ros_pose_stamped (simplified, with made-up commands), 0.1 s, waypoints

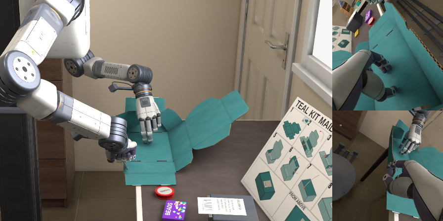R 223 -256 36, 2 17 -99, 18 97 17, 0, tips 33 78 94, 29 110 121, 5 40 64, -10 38 59, -22 37 54. L 322 25 18, 15 -2 -99, -9 100 -3, 40, tips 15 -19 124, 23 -74 126, 6 -74 126, -10 -40 66, -22 -39 60. Base. Camera 240 -1583 720, 9 93 -35, 100 -8 3
right_pose: {position: {x: 0.2232, y: -0.2558, z: 0.0365}, orientation: {x: 0.091, y: 0.992, z: 0.085, w: 0.004}}
right_gripper: {position: 0.0000}
right_thumb: {thumb_x: 0.0330, thumb_y: 0.0778, thumb_z: 0.0944}
right_index: {index_x: 0.0294, index_y: 0.1101, index_z: 0.1214}
right_middle: {middle_x: 0.0053, middle_y: 0.0399, middle_z: 0.0642}
right_ring: {ring_x: -0.0099, ring_y: 0.0377, ring_z: 0.0588}
right_little: {little_x: -0.0220, little_y: 0.0371, little_z: 0.0544}
left_pose: {position: {x: 0.3224, y: 0.0253, z: 0.0184}, orientation: {x: -0.044, y: 0.996, z: -0.012, w: 0.074}}
left_gripper: {position: 0.0404}
left_thumb: {thumb_x: 0.0151, thumb_y: -0.0188, thumb_z: 0.1239}
left_index: {index_x: 0.0235, index_y: -0.0743, index_z: 0.1255}
left_middle: {middle_x: 0.0063, middle_y: -0.0741, middle_z: 0.1256}
left_ring: {ring_x: -0.0097, ring_y: -0.0403, ring_z: 0.0660}
left_little: {little_x: -0.0215, little_y: -0.0390, little_z: 0.0599}
base: {forward: 0.0000, left: 0.0000, turn_left: 0.000}

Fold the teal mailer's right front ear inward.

right_pose: {position: {x: 0.2646, y: -0.2390, z: 0.0465}, orientation: {x: 0.090, y: 0.992, z: 0.087, w: 0.007}}
right_thumb: {thumb_x: 0.0331, thumb_y: 0.0783, thumb_z: 0.0947}
right_index: {index_x: 0.0290, index_y: 0.1102, index_z: 0.1214}
right_middle: {middle_x: 0.0053, middle_y: 0.0396, middle_z: 0.0648}
right_ring: {ring_x: -0.0102, ring_y: 0.0366, ring_z: 0.0597}
right_little: {little_x: -0.0218, little_y: 0.0371, little_z: 0.0543}
left_pose: {position: {x: 0.3218, y: 0.0288, z: 0.0064}, orientation: {x: -0.044, y: 0.996, z: -0.016, w: 0.070}}
left_gripper: {position: 0.0437}
left_thumb: {thumb_x: 0.0201, thumb_y: -0.0154, thumb_z: 0.1247}
left_index: {index_x: 0.0235, index_y: -0.0743, index_z: 0.1245}
left_middle: {middle_x: 0.0063, middle_y: -0.0728, middle_z: 0.1255}
left_ring: {ring_x: -0.0105, ring_y: -0.0403, ring_z: 0.0662}
left_little: {little_x: -0.0208, little_y: -0.0390, little_z: 0.0593}
base: {forward: 0.0000, left: -0.0001, turn_left: 0.000}
